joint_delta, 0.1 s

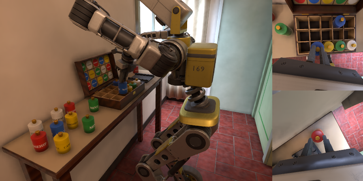R joints 108 66 -114 74 -85 78 -153, 498 -487 96, 13 -5 -99, -36 -93 0, 34. L joints 127 24 -113 137 -94 63 -83, 319 46 134, 36 -10 -93, -28 -96 0, 15. Torso joints 319. Base. Camera -134 808 436, 41 -83 -39, -90 -43 -3

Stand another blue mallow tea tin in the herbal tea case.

R511495462502514474502500 L494500494499495497499485 B500500500
